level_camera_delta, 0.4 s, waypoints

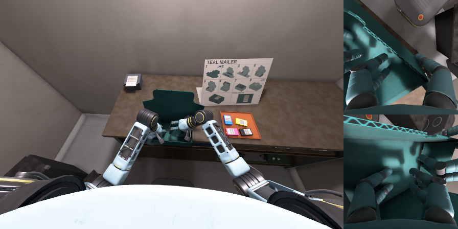R 17 623 298, -60 80 6, -80 -60 7, 34, tips 19 -25 131, 19 25 131, -19 26 132, -19 -25 131. L -89 620 260, 4 100 4, -81 6 -59, 53, tips 19 36 131, 19 -34 131, -19 -33 131, -19 35 131. Base. Head 4 56. Camera 1454, 0 83 56, 100 0 0

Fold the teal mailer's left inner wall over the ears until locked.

R501513499499500500522t501478502i500500500m500500500r500482502 L497506499498500500447t500474494i500538487m500537487r500463488 B500500500
